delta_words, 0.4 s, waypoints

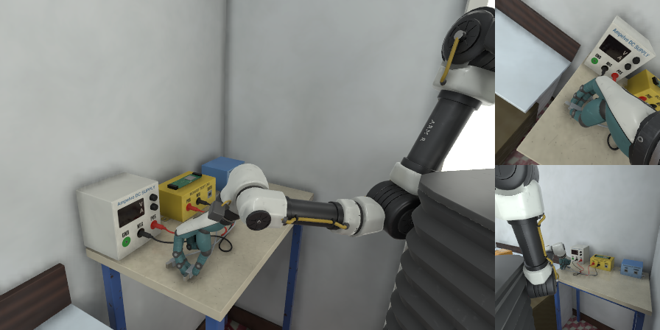R -102 420 524, -6 98 -16, -94 0 34, 7, tips 15 35 124, 23 57 125, 6 57 125, -9 40 60, -21 39 54. Camera 442, 1 33 94, 100 -4 0

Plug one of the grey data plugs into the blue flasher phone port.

R left 1 up 23 tipaway 0 close 7t504531484i497485493m499484492r499501498l500502497
